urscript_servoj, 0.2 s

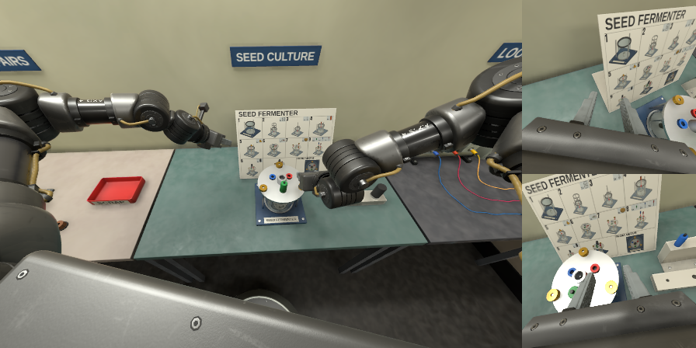R joints 104 10 -119 127 -66 -54 8, 534 -65 228, 73 23 -64, 30 -95 0, 50. L joints 98 52 -109 112 -39 -26 -61, 632 271 245, 66 -25 -71, -35 -94 0, 43. Torso joints 794. Base. Camera 126 16 686, 63 13 -76, 20 -98 0
servoj([1.8141, 0.1784, -2.0830, 2.2171, -1.1508, -0.9459, 0.1320]) # right
rq_move(138) # right
servoj([1.7137, 0.9079, -1.8951, 1.9506, -0.6762, -0.4524, -1.0592]) # left
rq_move(156) # left
set_torso([0.794])
set_base([0.000, 0.000, 0.0000])

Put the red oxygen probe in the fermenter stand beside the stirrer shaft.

servoj([1.7761, 0.3415, -2.0784, 2.1749, -1.0496, -0.9513, -0.0612]) # right
servoj([1.7130, 0.9086, -1.8953, 1.9502, -0.6755, -0.4521, -1.0603]) # left
set_base([0.000, 0.000, -0.0003])
